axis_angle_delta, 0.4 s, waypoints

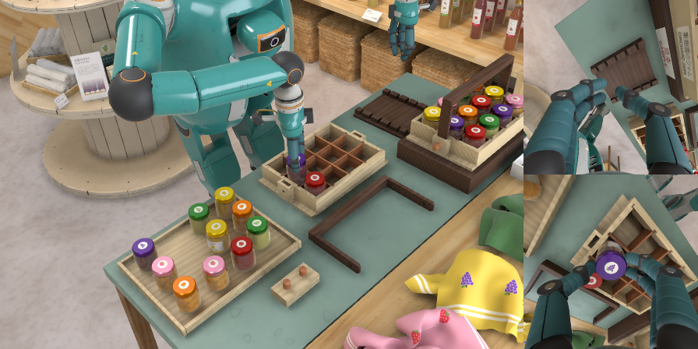R 392 -137 898, 0 6 -100, -71 70 4, 38, tips 0 -28 145, 12 27 146, -12 27 146. L 341 296 961, -1 0 -100, 87 -50 -1, 12, tips 0 15 146, 12 -14 147, -12 -14 146. Base. Camera 1131 -807 1711, -60 46 -65, 66 74 -8

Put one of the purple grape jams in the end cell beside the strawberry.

right position: 0.1 0.1 -2.2; rotation: -0.79 0.61 0.02 1.5; gripper: 2.3; thumb: 0.0 2.8 -1.1; index: 0.0 -2.2 -0.7; middle: 0.0 -2.2 -0.7
left position: 0.0 0.0 0.0; gripper: 1.2; thumb: 0.0 0.0 0.0; index: 0.0 0.1 0.0; middle: 0.0 0.1 0.0
